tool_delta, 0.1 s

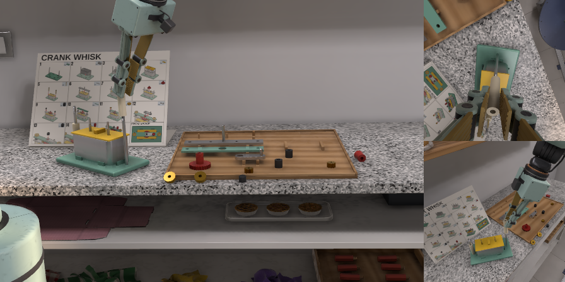R -227 267 1482, -33 91 26, -63 0 -78, 18. Base. Camera 492, -1 27 96, 100 3 0

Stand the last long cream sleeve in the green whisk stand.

R503500506500500500482 B500500500
